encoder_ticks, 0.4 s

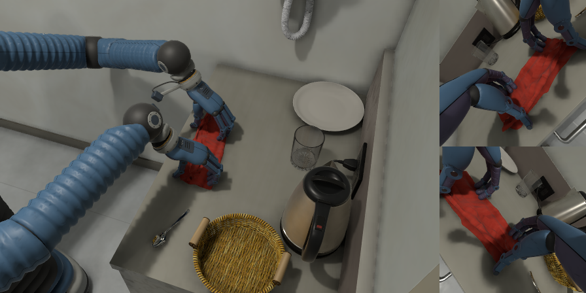R joints 95 -10 -94 81 -127 71 -109, 660 415 776, -2 -1 -100, 89 46 -2, 75, tips 15 -4 142, 23 86 142, 6 86 142, -11 88 138. L joints 12 57 12 118 53 -83 18, 614 570 776, -2 0 -100, -100 -2 2, 76, tips 15 5 142, 23 -86 142, 7 -86 142, -11 -88 137. Torso joints 233. Camera 1013 -76 1613, -31 56 -77, 88 48 -1
3132,1940,975,2968,607,2858,803,75,15,-4,142,23,86,142,6,86,142,-11,88,138,2183,2697,2185,3388,2650,1107,2252,76,15,5,142,23,-86,142,7,-86,142,-11,-88,137,233

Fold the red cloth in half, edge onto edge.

3145,1937,986,2970,622,2869,798,62,15,3,143,23,79,142,6,79,142,-11,81,138,2202,2711,2183,3388,2668,1087,2257,64,15,-1,143,23,-79,142,6,-79,142,-11,-80,137,233
